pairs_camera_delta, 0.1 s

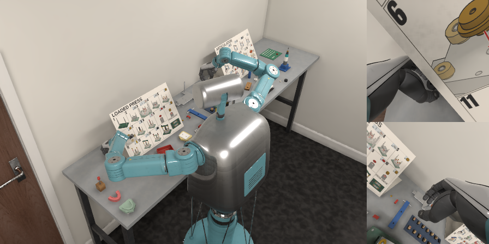R 135 -245 1983, 0 76 65, -75 -42 50, 28, tips 15 25 124, 23 69 125, 7 68 126. L -403 189 1899, 0 76 64, 85 34 -40, 43, tips 15 -18 124, 24 -75 125, 6 -76 125. Base. Camera 1388, 0 -76 -64

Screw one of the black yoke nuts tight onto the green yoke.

R: position x=+0 y=+0 z=+0 grip=+1 thumb thumb_x=+0 thumb_y=+0 thumb_z=+0 index index_x=+0 index_y=+0 index_z=+0 middle middle_x=+0 middle_y=+0 middle_z=+0 | L: position x=+0 y=+3 z=+3 rotation rx=+0.1 ry=+0.0 rz=+0.0 thumb thumb_x=+0 thumb_y=+0 thumb_z=+0 index index_x=+0 index_y=+0 index_z=+0 middle middle_x=+0 middle_y=+0 middle_z=+0
